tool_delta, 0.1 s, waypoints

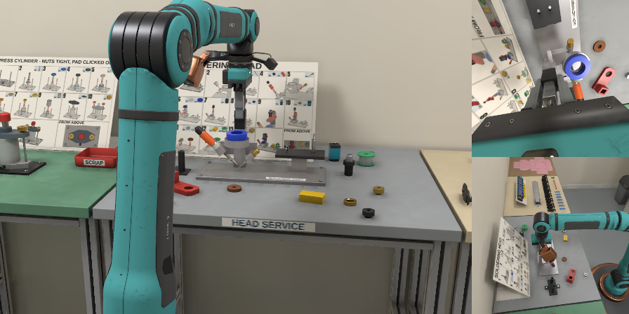R 12 311 1463, 0 100 0, -16 0 -99, 27. Camera 468, 0 28 96, 100 0 0

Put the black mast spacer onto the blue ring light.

R500500500500501499510
